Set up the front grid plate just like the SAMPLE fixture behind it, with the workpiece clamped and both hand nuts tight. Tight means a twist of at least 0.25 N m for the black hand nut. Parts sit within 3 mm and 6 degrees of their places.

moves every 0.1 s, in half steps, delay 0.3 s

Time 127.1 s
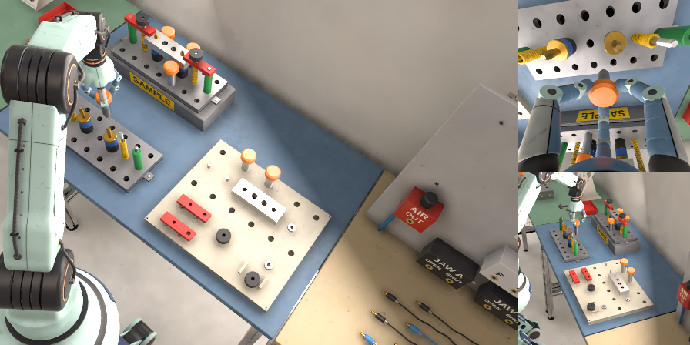C559 R429760452501600500470500595037t500474646i523514646m477513646e433653376

R500502500
hold
hold
R502500499
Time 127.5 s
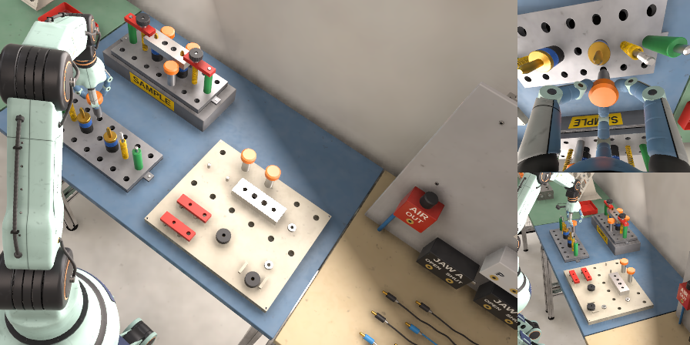C559 R425763453500600500470500595037t500474646i523514646m477513646e431655378

R502504499499500498500
R500514500
R500520500
R500518500
R500514500
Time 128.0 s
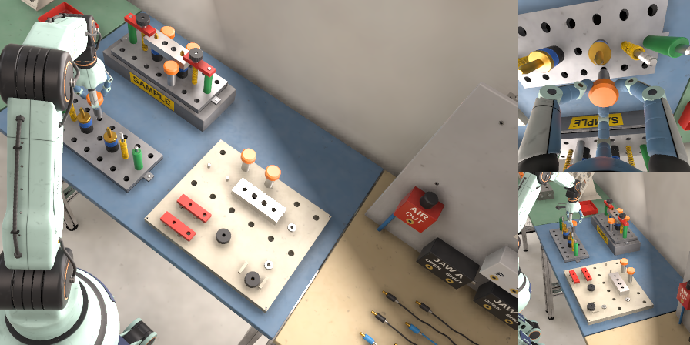C559 R425764453500600500470500595037t500474646i523514646m477513646e431655378

R500514500
R500514500
R500512500
R500506500
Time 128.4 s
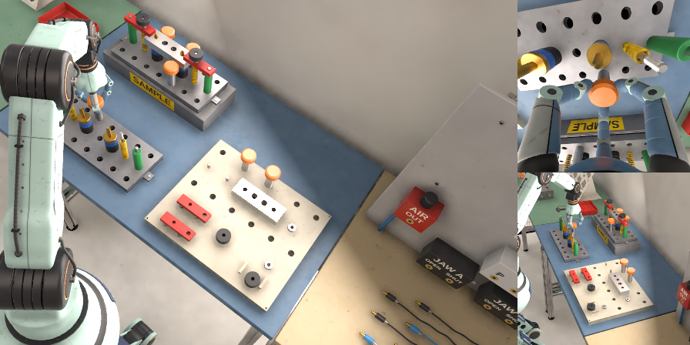C559 R425768453501600500470500595037t500474646i523514646m477513646e431657380

hold
R500502500
hold
hold
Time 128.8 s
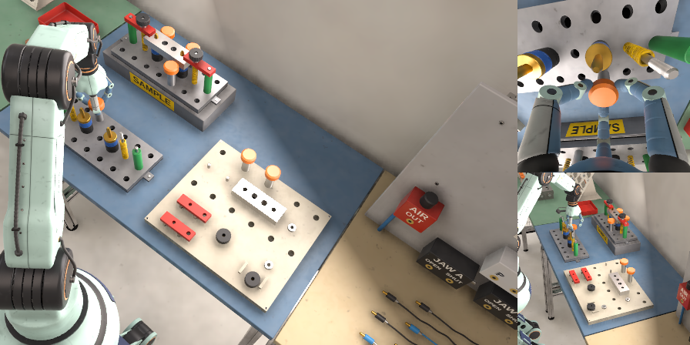C559 R425770453501600500470500595037t500473646i523514646m477513646e431658381

R500504500t500511496i486491494m514492494
Rt500499500i499500500m501500500
Rt500498500i502501500m498501500
Rt500496500i503502500m497502500
Rt500493500i507504500m494503500
Rt500493500m494504500
Rt500497500m496502500
Ri502500500m499501500
R502486499
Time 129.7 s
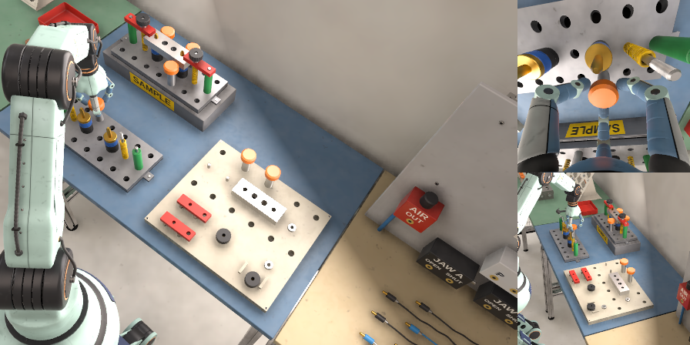C559 R425771453501600500470500595047t500468646i527516647m473515646e431658381

R502462499
R506434498500502500500
R515414494500506500500
R530404491500508500500
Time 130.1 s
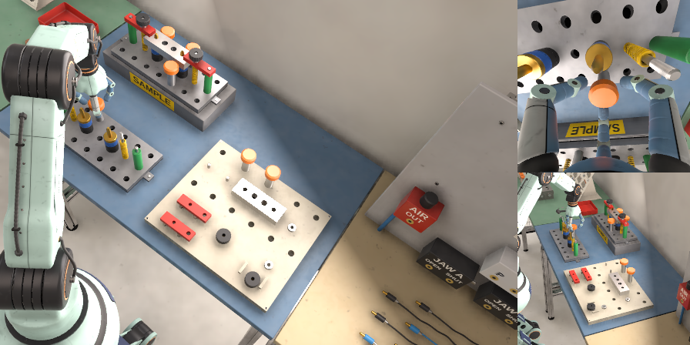C559 R425770453501600500470500595055t500465646i531518647m469518646e431658380

R546406485500512500500
R564420479500518500500
R579436476498522501500
R592454474498524501500
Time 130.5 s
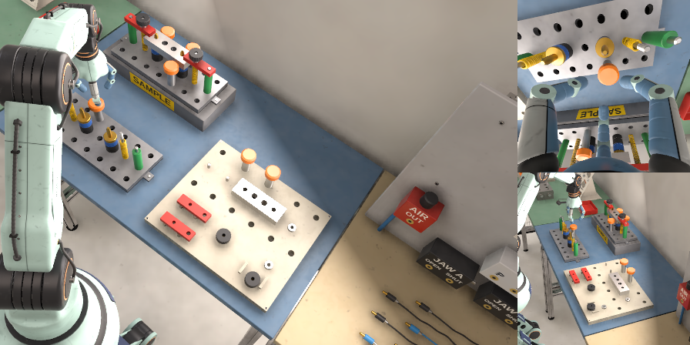C559 R428752452501600501474500596055t500465646i531517647m469518646e432651373

R598470472499526498500
R600482471499528498500
R600490469499528498500
R603496469500528500500
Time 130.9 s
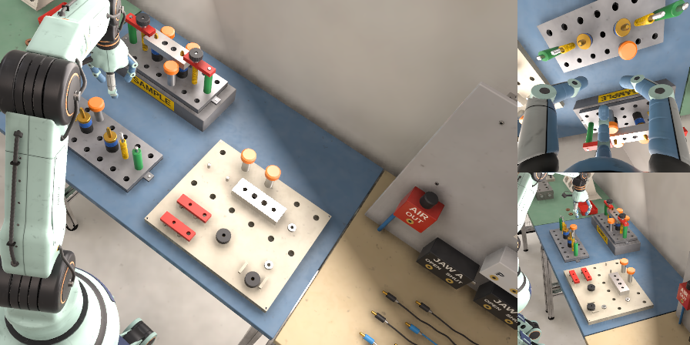C559 R445738447500600500489499599055t500465646i531517647m469518646e438645364

R601498470500528500500
R606498470499528498500
R601498470499528498500
R603498469499528498500
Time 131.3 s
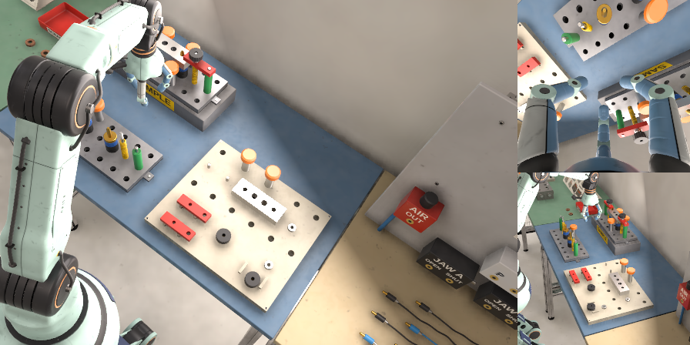C559 R467735440500600500510500600055t500465646i531517647m469518646e445644360

R601496470499528498500
R603498469500528500500
R603502469500528500500
R601510470499526498500
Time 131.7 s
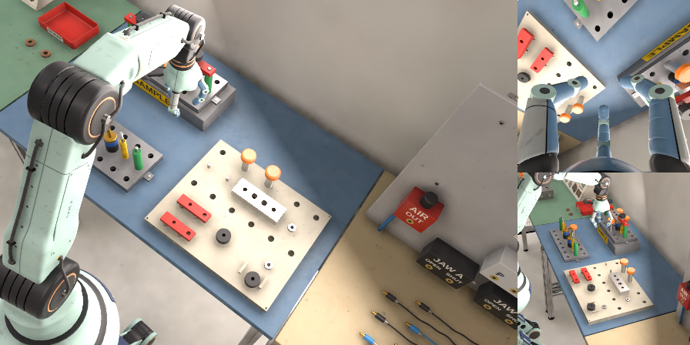C559 R487735434500600500529500596055t500465646i531517647m469518646e453645358

R600520471499526498500
R592536474500526497500
R588554475500524497500
R572572481502520499500
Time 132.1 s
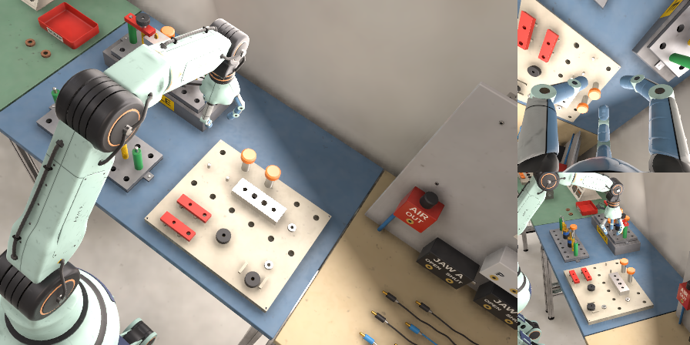C559 R512735426499600500550501586055t500465646i531517647m469518646e462649359

R553586485500514500500
R535590490499508498500
R518582497500504497500
R506566498
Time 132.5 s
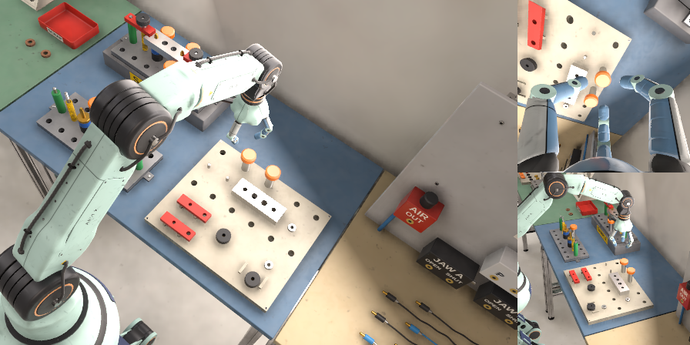C559 R530746421499600500565500576055t500465646i531517647m469518646e473656361

R502548499
R500534500
R500522500
R500514500
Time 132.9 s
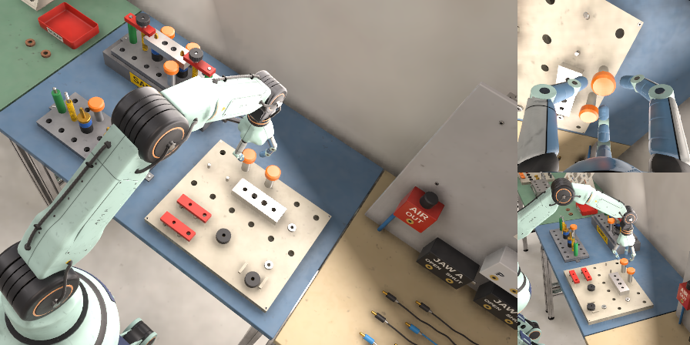C559 R535762419500600500568500573055t500465646i531517647m469518646e479663365

R500506500
hold
hold
Rt500504500i495498500m504498500
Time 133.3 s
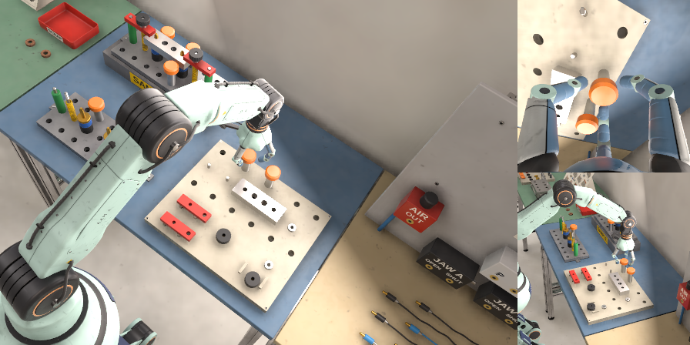C559 R536769419500600500568500573055t500465646i531517647m469518646e480665366

hold
Rt500504500i495498500m504498500
Rt500504500i495497500m504498500
Rt500504500i496497500m504498500
Rt500504500i496497500m503498500
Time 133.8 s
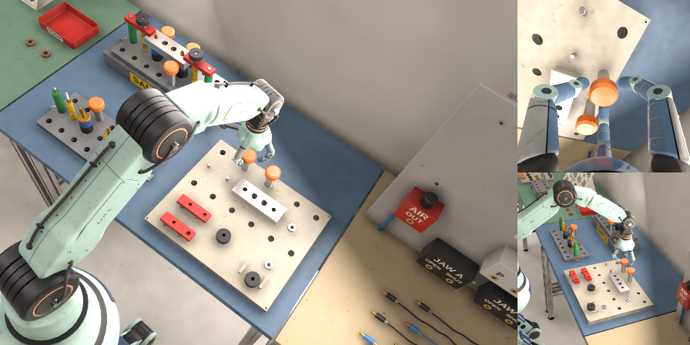C559 R536769419500600500568500574050t500467646i529517647m471517646e480665366

Rt500499500i500500499m501499500
Rt500507498i489494496m509494497
Rt500516494i479488490m519489491
Rt500522490i473484484m526485485
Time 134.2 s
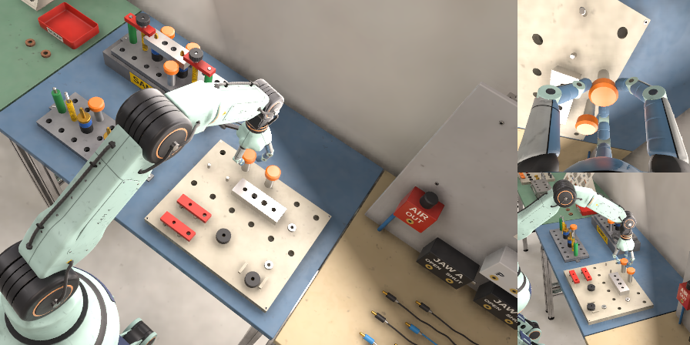C559 R536769419500600500568500574041t500471647i524514647m475515646e480665366

Ri474485485
Rt500519492i478486488m523487488
R500496500t500520491i475485486m525486486
R500492500
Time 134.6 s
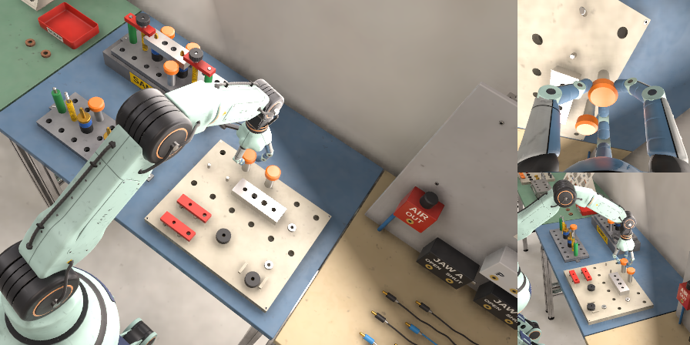C559 R536769419500600500568500574037t500473646i522513646m477514646e480665366

R500484500
R500474500
R500472500
R499476498
R500484500
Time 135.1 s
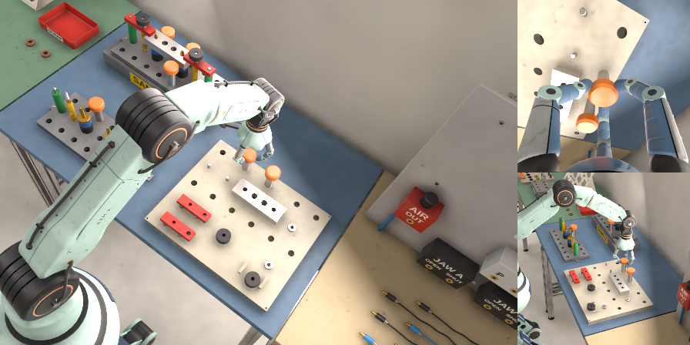C559 R536768419500600500568500574037t500473646i522513646m477514646e479665365

R500492500
hold
hold
R482486503500504500500
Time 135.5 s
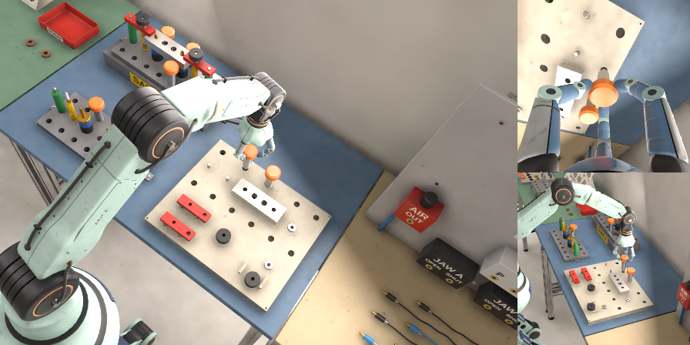C559 R536763419500600500568500574037t500473646i522513646m477514646e478663364

R461472508500508500500
R433470513500514500500
R412480518498518501500
R400486521498520501500
